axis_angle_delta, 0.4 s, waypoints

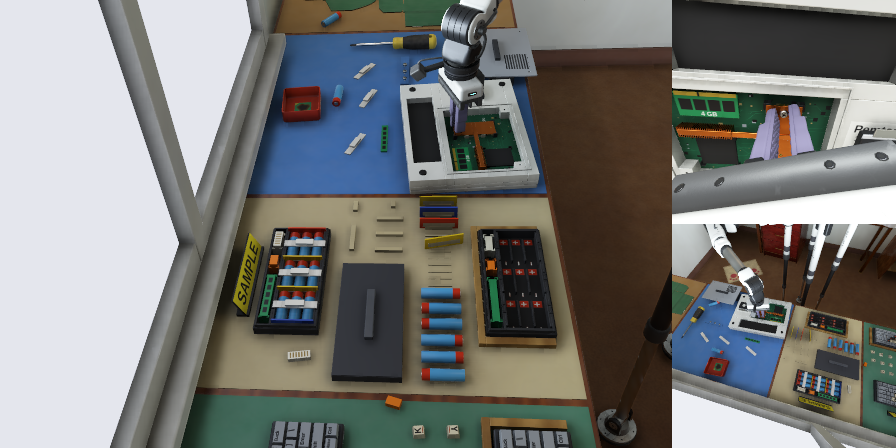R 593 277 804, 1 0 -100, 89 -46 1, 13. Base. Camera -135 1232 1679, 56 -46 -69, -69 -72 -8

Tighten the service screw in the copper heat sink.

position: 0.0 0.0 -0.1; rotation: -0.01 0.00 1.00 18.2
base: 0.0 0.0 0.0
